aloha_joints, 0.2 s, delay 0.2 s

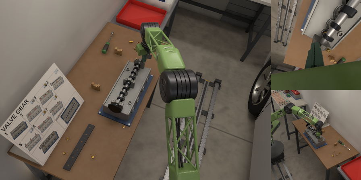R joints 14 49 61 0 70 166, 1027 -247 144, 1 0 -100, 1 100 0, 0. Torso joints 548. Base. Camera 194 300 1205, 50 -31 -81, -40 -91 11
[0.251, 0.850, 1.071, 0.003, 1.213, 2.902, 0.00, 0.548, 0.000, 0.000, 0.000]

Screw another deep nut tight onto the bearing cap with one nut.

[0.249, 0.851, 1.062, -0.005, 1.229, 2.916, 0.11, 0.548, 0.000, 0.000, 0.000]
